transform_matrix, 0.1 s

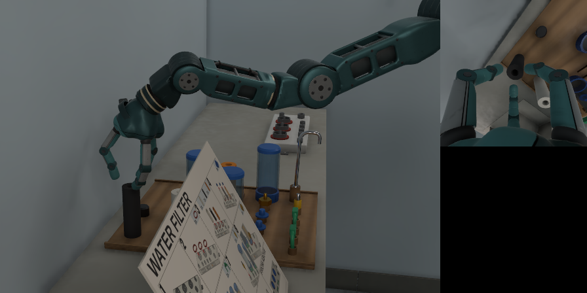R 618 425 140, 19 5 -98, -89 -41 -19, 45, tips 0 -30 152, 27 15 152, -27 15 152. Base. Camera 15 1317 554, 39 -86 -31, -91 -42 1
matrix: 0.412 -0.892 0.185 0.618 -0.911 -0.410 0.051 0.425 0.030 -0.190 -0.981 0.140; gripper: 0.045; thumb: 0.000 -0.030 0.152; index: 0.027 0.015 0.152; middle: -0.027 0.015 0.152
base: 0.000 0.000 0.000

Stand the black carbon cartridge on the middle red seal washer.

matrix: 0.412 -0.892 0.186 0.618 -0.911 -0.410 0.052 0.424 0.030 -0.190 -0.981 0.132
